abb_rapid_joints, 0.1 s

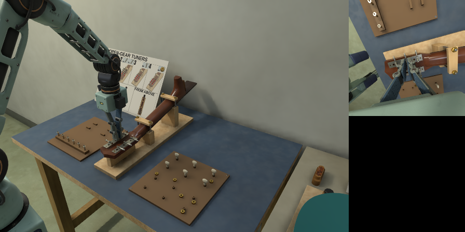R joints -15 30 3 107 -1 43 -77, 481 146 104, 0 1 -100, 99 10 0, 5. Torso joints 405. Base. Camera -5 -602 672, 64 59 -50, 67 -74 -2
MoveAbsJ [-15.4,30.0,2.8,106.9,-1.4,43.0,-77.1], vmax, fine, tool0;
g_MoveTo 5.2;
Set_torso [405.0];
Set_base [0.0,0.0,0.0];

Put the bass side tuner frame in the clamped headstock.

MoveAbsJ [-15.4,30.5,2.8,106.9,-1.5,42.5,-77.0], vmax, fine, tool0;
g_MoveTo 0.0;
Set_base [0.0,0.1,0.0];
